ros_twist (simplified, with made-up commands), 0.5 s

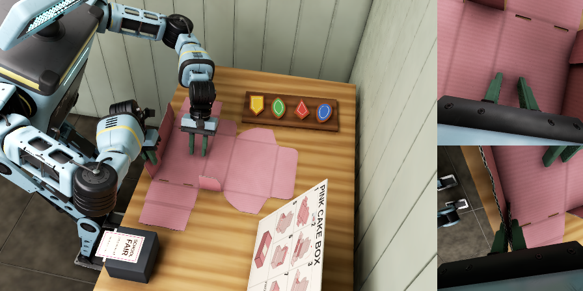R 375 -82 51, 25 -1 -97, 97 -1 25, 9. L 503 10 18, 0 -43 -90, -100 0 0, 30. Base. Camera 759 -855 1118, -13 63 -77, 98 20 -1

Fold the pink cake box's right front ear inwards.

right_twist: {linear: {x: -0.006, y: -0.012, z: 0.030}, angular: {x: 0.01, y: 0.01, z: 0.00}}
right_gripper: {position: 0.033}
left_twist: {linear: {x: 0.000, y: 0.000, z: 0.000}, angular: {x: 0.00, y: 0.00, z: 0.00}}
left_gripper: {position: 0.030}
cmd_vel: {linear: {x: 0.000, y: 0.000}, angular: {z: 0.000}}
